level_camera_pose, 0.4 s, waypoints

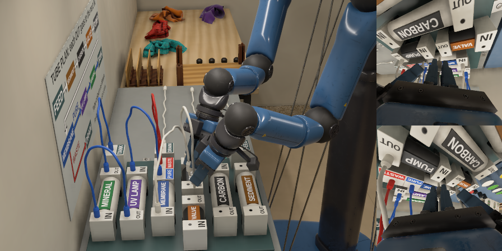R -9 712 1100, -33 87 -36, 72 -1 -69, 13. L 7 710 1026, -43 87 25, -48 1 -88, 13. Base. Camera 848, -1 48 88, 100 3 0
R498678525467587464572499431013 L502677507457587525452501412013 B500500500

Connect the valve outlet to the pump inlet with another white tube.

R497681524466587464572500431000 L498681504457587525453501412000
